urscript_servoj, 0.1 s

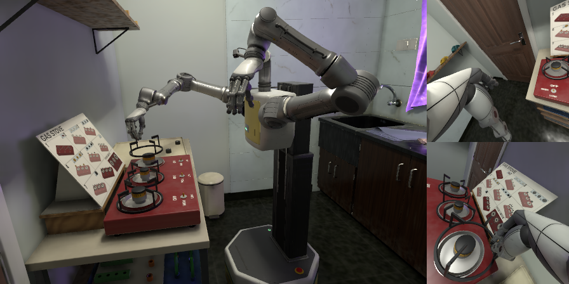R joints 99 57 -90 104 88 -38 35, 700 -58 204, -2 15 -99, 75 66 8, 0, tips 17 43 133, 25 58 135, 7 56 135, -11 46 60. L joints 110 120 -62 117 -88 111 -120, 343 481 406, 0 0 -100, -71 -70 0, 104, tips 9 10 133, 25 -112 135, 6 -113 135, -11 -113 131. Torso joints 656. Base. Camera 605 1256 535, -20 -94 -28, -97 23 -4
servoj([1.7213, 0.9923, -1.5710, 1.8209, 1.5438, -0.6600, 0.6066]) # right
rq_move(255) # right
set_thumb([0.017, 0.043, 0.133]) # right
set_index([0.025, 0.058, 0.135]) # right
set_middle([0.007, 0.056, 0.135]) # right
set_ring([-0.011, 0.046, 0.060]) # right
servoj([1.9189, 2.0958, -1.0866, 2.0425, -1.5433, 1.9397, -2.1008]) # left
rq_move(0) # left
set_thumb([0.009, 0.010, 0.133]) # left
set_index([0.025, -0.112, 0.135]) # left
set_middle([0.006, -0.113, 0.135]) # left
set_ring([-0.011, -0.113, 0.131]) # left
set_torso([0.656])
set_base([0.000, 0.000, 0.0000])

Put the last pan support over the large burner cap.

servoj([1.6776, 0.9642, -1.5787, 1.8277, 1.4815, -0.6201, 0.6285]) # right
rq_move(254) # right
set_thumb([0.020, 0.087, 0.105]) # right
set_index([0.019, 0.031, 0.121]) # right
set_middle([0.005, 0.035, 0.122]) # right
servoj([1.9197, 2.0959, -1.0855, 2.0438, -1.5420, 1.9409, -2.0998]) # left
